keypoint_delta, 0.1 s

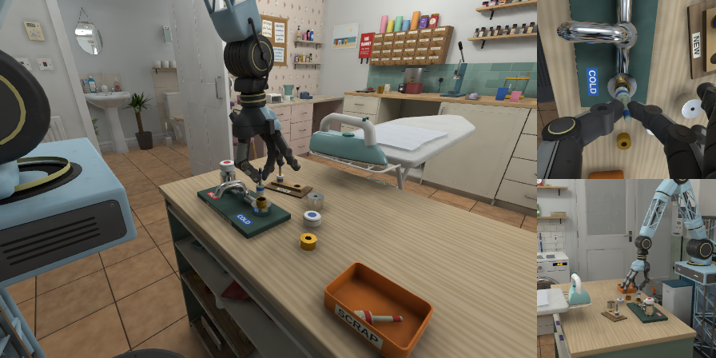R -23 249 606, 7 100 6, 78 -9 61, 0, tips 0 -14 175, 30 95 176, 0 9 178, -30 101 174. Camera 386, 0 40 92, 100 1 0

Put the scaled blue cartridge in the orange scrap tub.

R502493497504500502497501497t500529484i500499500m500454468r500506496
